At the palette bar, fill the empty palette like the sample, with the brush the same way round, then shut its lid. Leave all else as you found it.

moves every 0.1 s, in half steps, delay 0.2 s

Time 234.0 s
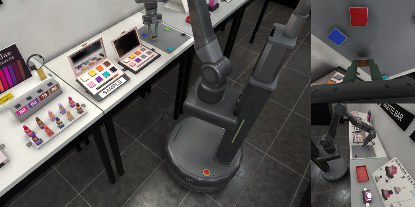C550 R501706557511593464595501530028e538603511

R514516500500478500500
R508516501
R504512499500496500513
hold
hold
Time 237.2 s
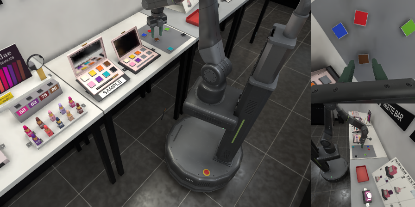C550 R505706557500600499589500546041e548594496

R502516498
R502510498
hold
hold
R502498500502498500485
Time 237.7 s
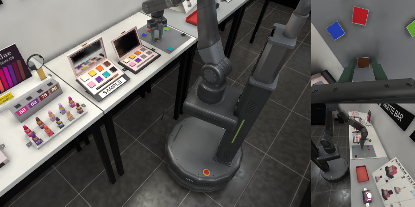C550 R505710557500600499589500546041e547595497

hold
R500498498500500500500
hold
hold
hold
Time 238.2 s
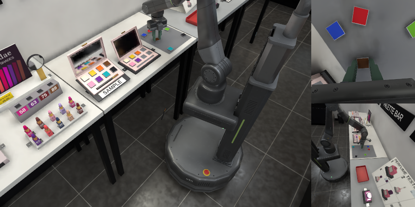C550 R505710557500600500589500546028e547595497

R502486498
R499470496
R489450481500492502500
R474442462500484500500
R456454438500476500500
R444476422500470500500
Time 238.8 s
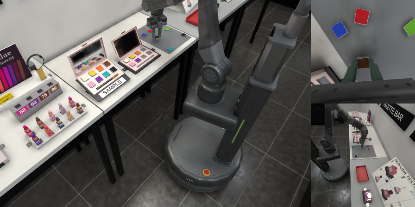C550 R503703555500600500587500549028e550592492

R441494418500466500500
R444504422500468500500
R454514436500474500500
R464520451498480502500
R479522471
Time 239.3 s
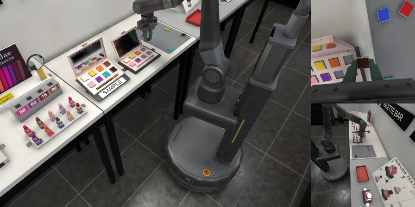C550 R489699535501600500570499571028e548592484

R492518487500496500500
R499512496500500500500
hold
hold
hold
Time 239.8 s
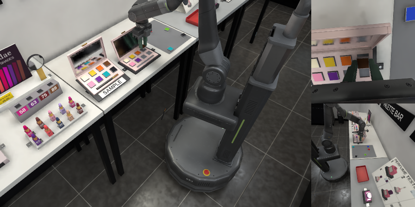C550 R485704530500600500565500576028e545592484

hold
hold
hold
hold
R500498500
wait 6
R502508500500498500500
R502514500
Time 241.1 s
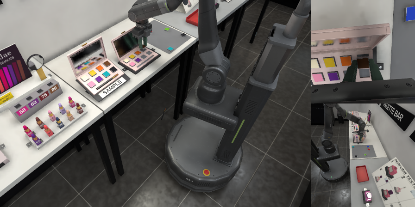C550 R485704530500600500566500576028e545592484

R502514500
R502508500
R502504498
hold
hold
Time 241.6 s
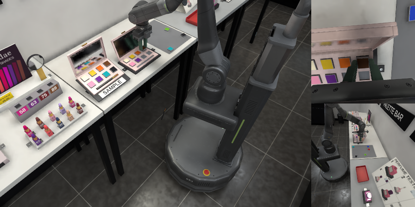C550 R485707530500600500565500576028e544593485

hold
R502498502
R500498502
hold
R502498498
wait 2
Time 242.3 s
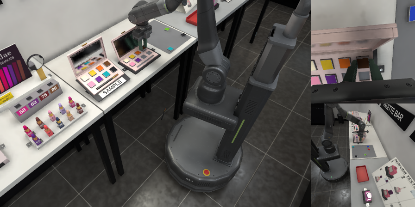C550 R484707530500600500565500576028e544593485

hold
R500500500
hold
hold
R502498498
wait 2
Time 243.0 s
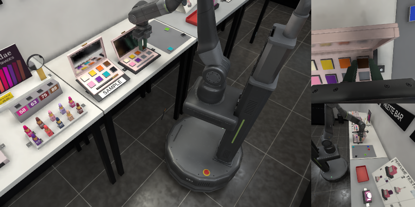C550 R484707530500600500565500576028e544593485

hold
R502506500
R502512500500500500507
hold
R502502500
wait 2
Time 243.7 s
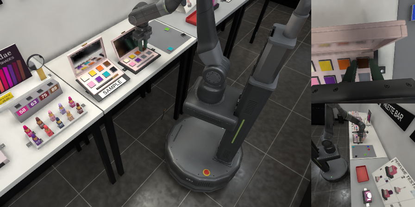C550 R485708530500600500565500576035e543593485

hold
R502486500
R506472499
R522458501500502500500
R543452504500504500506
R570462506500506500500
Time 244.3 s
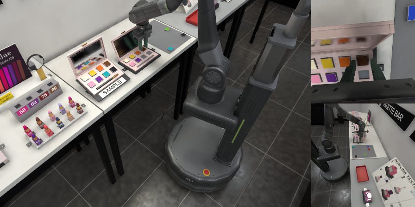C550 R486704530500600500565500576035e547592484

R590480506500508500500
R598492507500510500500
R599498509500512500500
R592504508500510500500
R584510505500510498500
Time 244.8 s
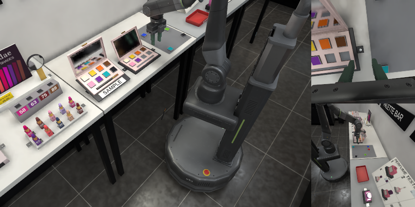C550 R509698532499600500571501570041e563587478

R567518504502508498500
R547522505502506500500
R527522502
R512518500
R504512499
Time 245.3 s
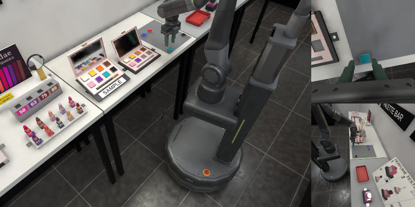C550 R524703534499600500575500566041e569587476

hold
hold
R500498500
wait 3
R500504498500492500500
R502510498500484500500
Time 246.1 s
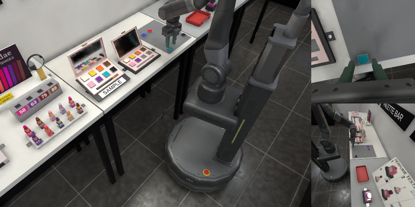C550 R525704534500600500575500566041e568587477

R502512500500482500500
R500510500500484500500
R500514500500490500500
R502520500
R502518500
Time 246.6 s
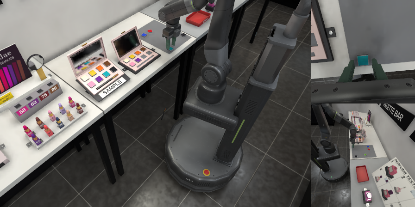C550 R525707534500600500566500575041e566587479

R500510498
R500504498
hold
hold
R500500500500500500485
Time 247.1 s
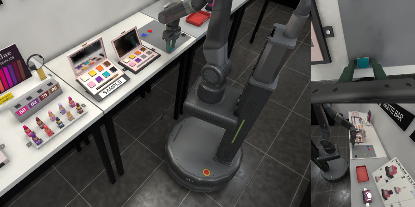C550 R525710534500600500566500575041e565587480

hold
hold
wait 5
R500486500
R498470498
R484452488
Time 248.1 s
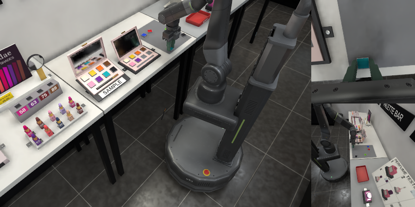C550 R525710534500600500566500575028e565587480

R462442479
R436454467
R417476458
R406492452
R406498452
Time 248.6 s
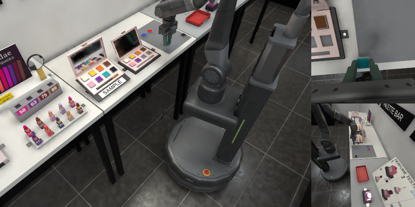C550 R517699530500600500566500575028e569586475

R410504453
R417510458
R432516466
R449522473500498500500
R471522484
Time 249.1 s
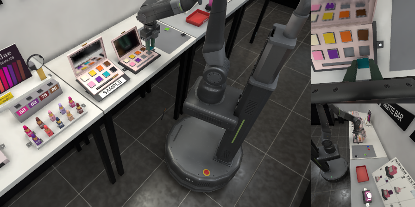C550 R491699516500600500566500575028e555589476

R487518494
R498510498498500502500
hold
hold
hold
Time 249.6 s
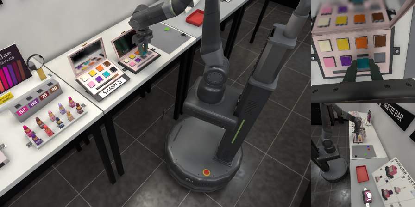C550 R486704513500600500565500576028e550590477

hold
R500508500
R500516500500502500500
R500516500
R502508500
R502504500
